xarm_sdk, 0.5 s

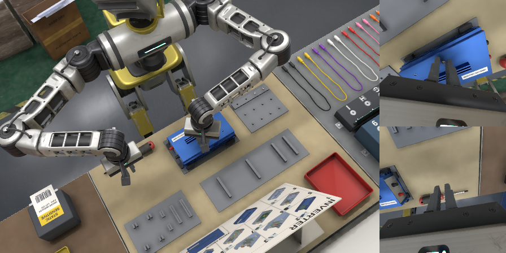R 368 -250 120, 0 0 -100, 5 -100 0, 11. L 380 13 72, 0 0 -100, -61 -79 0, 14. Base. Camera 835 -209 1155, -43 17 -89, 48 87 -7
right.set_servo_cartesian([368.1, -249.9, 120.3, -179.9, -0.1, 2.7])
right.set_gripper_position(84)
left.set_servo_cartesian([380.4, 12.8, 72.1, 179.9, 0.0, -37.9])
left.set_gripper_position(111)
base.move(0.0, 0.0, 0.0)

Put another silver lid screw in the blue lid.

right.set_servo_cartesian([368.3, -249.8, 120.0, -179.9, -0.1, 2.7])
left.set_servo_cartesian([374.4, 28.8, 95.0, 179.7, 0.0, -34.7])
base.move(0.0, -0.1, 0.0)
